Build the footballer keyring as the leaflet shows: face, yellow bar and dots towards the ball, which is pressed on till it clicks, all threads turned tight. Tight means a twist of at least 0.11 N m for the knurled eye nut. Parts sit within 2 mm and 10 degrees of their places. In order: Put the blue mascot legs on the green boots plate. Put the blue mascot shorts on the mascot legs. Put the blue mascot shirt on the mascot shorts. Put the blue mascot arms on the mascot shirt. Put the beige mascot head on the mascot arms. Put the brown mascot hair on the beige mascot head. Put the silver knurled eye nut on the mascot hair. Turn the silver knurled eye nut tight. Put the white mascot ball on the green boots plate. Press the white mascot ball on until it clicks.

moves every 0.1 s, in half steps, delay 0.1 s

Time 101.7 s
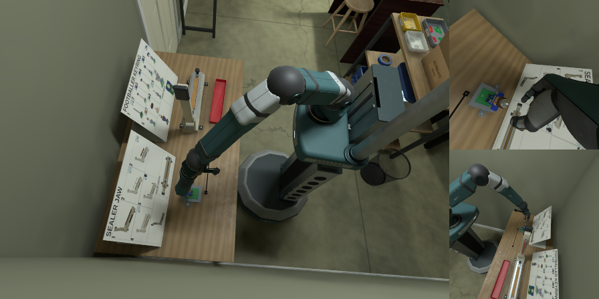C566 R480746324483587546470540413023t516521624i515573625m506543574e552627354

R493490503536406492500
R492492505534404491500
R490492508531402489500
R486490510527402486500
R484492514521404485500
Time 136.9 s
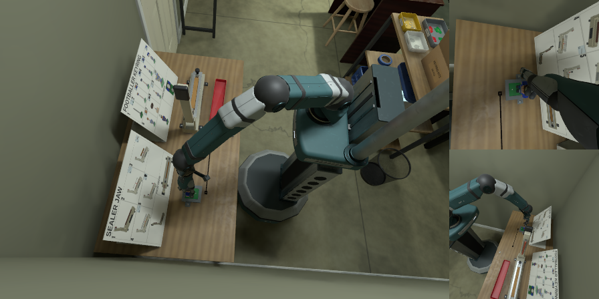C566 R493753332546580538438560450000t564596580i522579605m505586611e546636355

R500464500m500498500
R500458500i500501500
R500454500
R500458500
R500474500
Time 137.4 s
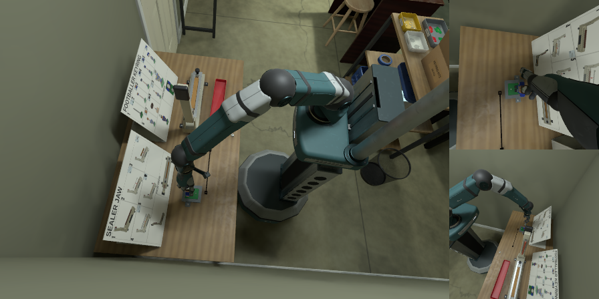C566 R493744331546580538438560450000t564596580i523580605m505585611e549631356

hold
hold
hold
Rt502498502i500501502m500499500
Rt511478514i498506511m500491497
Rt506447533i495515518m500474488
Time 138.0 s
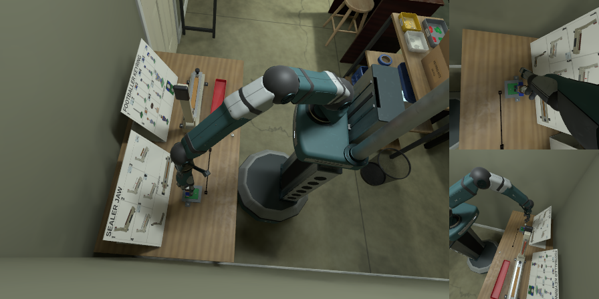C566 R493741331547580538438560450000t567591583i523583609m505582610e550629357

Rt479419542i494518516m501465473
Rt447417531i494514508m501471471
Rt446438513
Rt467467500i498505499m501495491
Rt489485497m501498494
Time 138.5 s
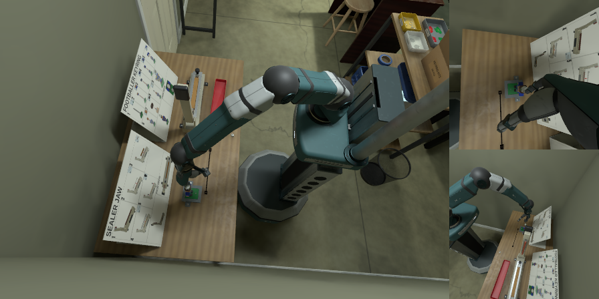C566 R493741331547580538438560450066t522493625i515603624m506545579e550629357

Rt495494498m500498495
Rt495498499i500501500
hold
hold
hold
hold
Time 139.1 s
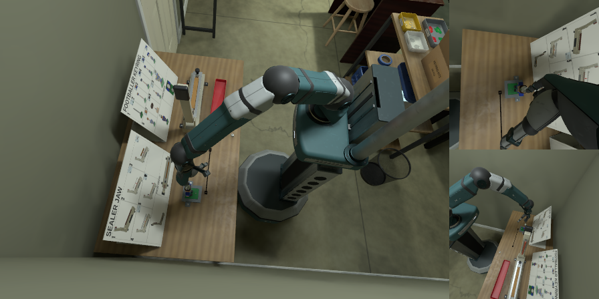C566 R493741331547580538438560450072t516488623i515606624m506544574e550629357

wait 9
R503506521499500502500t500516502i500484502
R507516545499502506500t500517502i500483502
R515528573496504514500t500515501i500485501
R523536595493506522500t499510500i500490500
R532540607493504526500t499511500i500489500
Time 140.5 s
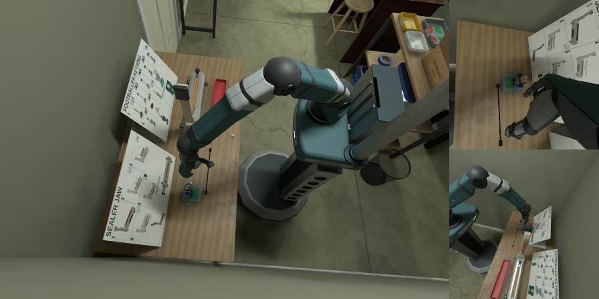C566 R495746345540585534431552450045t516506625i515587626m506544574e551623364

R537544611494502532500t500513500i500489500
R545548609497500536500t500511500i500489500
R552548608499500539500t500509500i500489500
R559548605503500540500t500508500i500494500
R564550601506500539500t500499499
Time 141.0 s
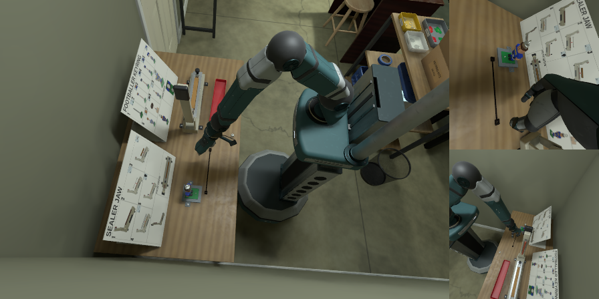C566 R507759373510594532418526450022t515521625i515571626m506543574e553618377

R567554596509502539500t500504499i500493499m500500499
R571556594512504538500t500503500i500498500m501500500
R577556588512508534500t500505500i500496499
R578556579514510527500t500505499i500496499m500500497
R570550565512510519500t500501500i500501500m500500501
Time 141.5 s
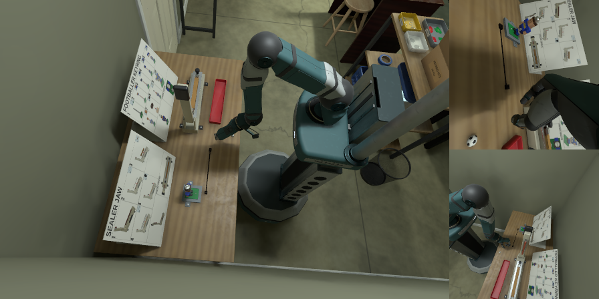C566 R524772394485590540411505455016t515525624i515567625m507543574e543631388

R558542551509510513500t500499500
R545530538505510508500
R533522526502508504500
R517512515502506501500
hold
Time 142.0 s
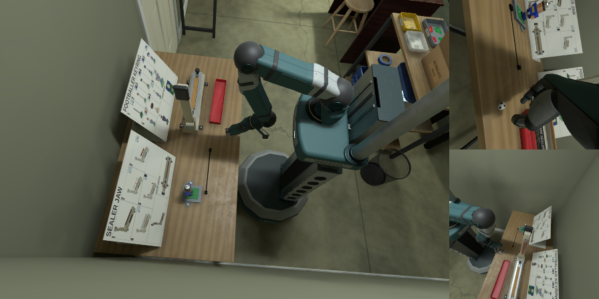C566 R536780404481587546407500463017t515525624i516569625m507543574e536652401

hold
hold
R505512492505492503500
R510526485511484505500
R511536483516480508500
R509538486520480510500t500506500i500494500
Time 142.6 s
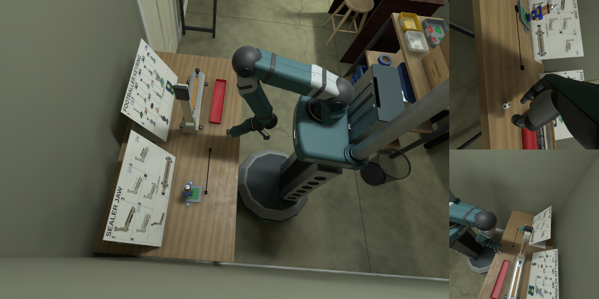C566 R537784403476583550410500456017t515525624i516569625m507543574e534661399

R508534491515484510500t500502500i500498500
R506526494510490506500t500504499i500496499m500500498
R502514497t500504500i500495500m499500500
R501506498t500503500i500496500
Ri500496500m500500501
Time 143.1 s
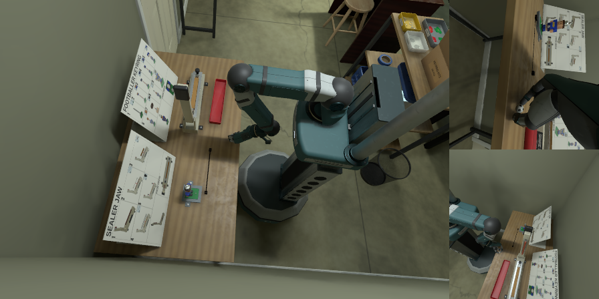C566 R538790401466576555415500447009t515530624i515564625m506543574e533672397

Rt500503500i500495500
Rt501504500
hold
R501502503t501500500i501495499
Rt500502499i501493498m500500498
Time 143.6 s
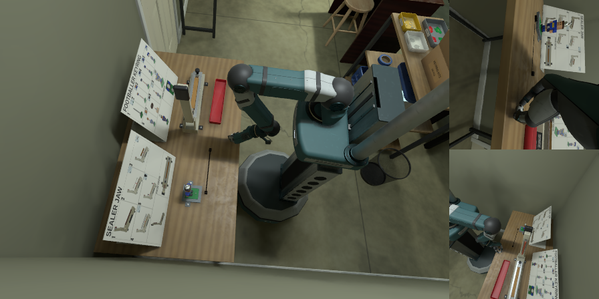C566 R538790401466576555415499447006t515533624i515563626m506543574e533672397

Rm500500497
Rt500504499i501493498m500500497
Rt500505499m500500497
hold
Rm500500497
R500500500
R501484498
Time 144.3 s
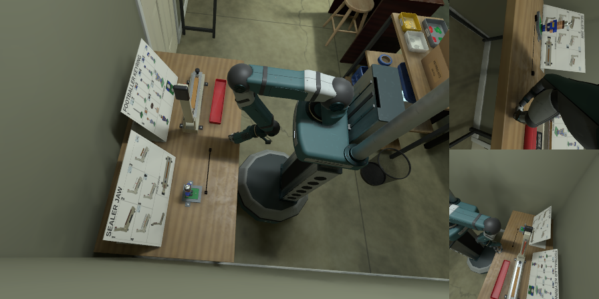C566 R538790401466576555415500447005t515533624i515561626m507544569e533672397

R500462496500498500500
R502446478500492500500
R499442457500484500500
R485448434500476500500
R468456416500470500500
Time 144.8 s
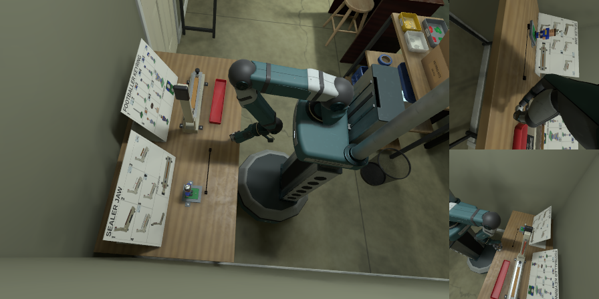C566 R538780396463577552418500442005t515532624i515560626m507544568e533662392

R451468405500468500500
R440480401500468500500
R434490402500472500500
R432494401498474499500
R432498401498476499500
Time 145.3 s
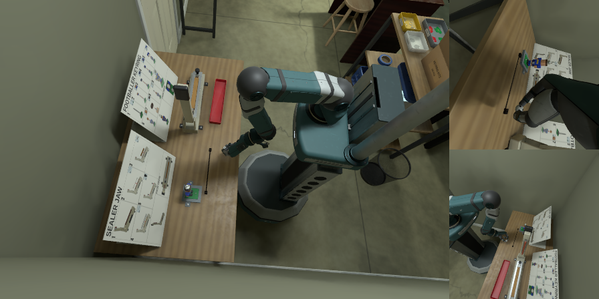C566 R523773370449576540439500421005t515532624i515560626m507544568e539644367

R433502399498478499500
R434506397498480499500
R437508397498482499500
R440512396500482500500
R443516398500484500500
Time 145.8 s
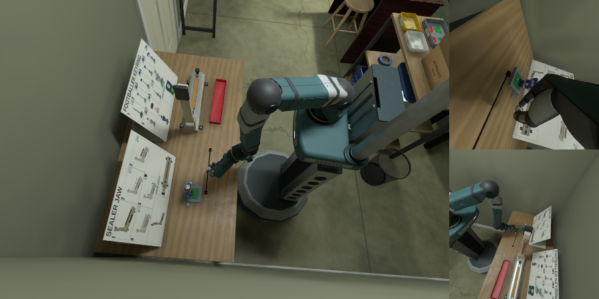C566 R504774344443577530454501411005t515532624i515560626m507544568e544643353

R451520408497486501500
R459522422497490501500
R475526446500492500500
R487524468
R495514485
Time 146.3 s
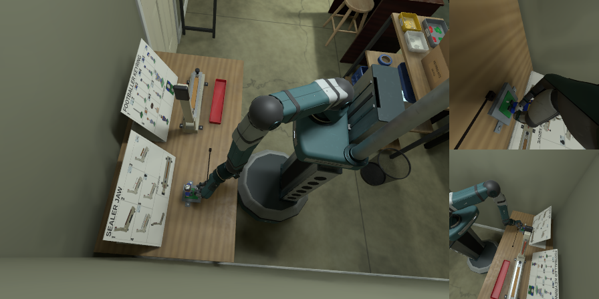C566 R493780324440577524463501407005t515532624i515560626m507544568e544650346

hold
R501500498
hold
R501502498
R500510500
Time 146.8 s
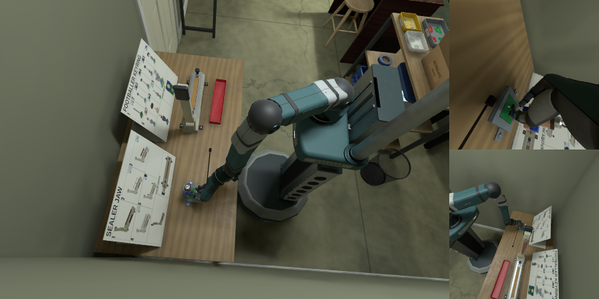C566 R492781323440577524464500407005t515532624i515560626m507544568e544651346

R500520500
R498520499
R500514500
R500510500
R500510500
